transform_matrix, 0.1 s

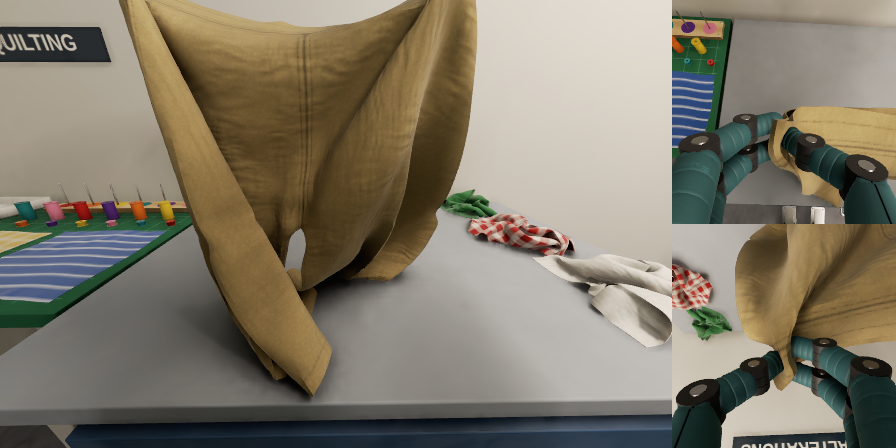R 481 -102 1147, 58 0 -81, 0 100 0, 0, tips 0 -7 142, 12 10 145, -12 10 145. L 480 192 1146, 58 0 -82, 1 -100 0, 0, tips 0 5 142, 12 -9 145, -12 -9 145. Base. Head 0 23. Camera 195 0 1002, 92 0 -39, 0 -100 0
right matrix: -0.812 -0.001 0.584 0.481 0.002 1.000 0.004 -0.102 -0.584 0.004 -0.812 1.147; gripper: 0.000; thumb: 0.000 -0.007 0.142; index: 0.012 0.010 0.145; middle: -0.012 0.010 0.145
left matrix: 0.816 0.007 0.578 0.480 0.006 -1.000 0.004 0.192 0.578 0.001 -0.816 1.146; gripper: 0.000; thumb: 0.000 0.005 0.142; index: 0.012 -0.009 0.145; middle: -0.012 -0.009 0.145
base: 0.000 0.000 0.000
head: -0.002 0.400

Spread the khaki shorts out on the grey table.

right matrix: -0.775 -0.001 0.632 0.466 0.002 1.000 0.003 -0.103 -0.632 0.004 -0.775 1.178; thumb: 0.000 0.012 0.131; index: 0.012 -0.006 0.138; middle: -0.012 -0.008 0.137
left matrix: 0.779 0.007 0.626 0.467 0.006 -1.000 0.004 0.192 0.626 0.001 -0.779 1.179; thumb: 0.000 -0.013 0.132; index: 0.012 0.008 0.137; middle: -0.012 0.008 0.137
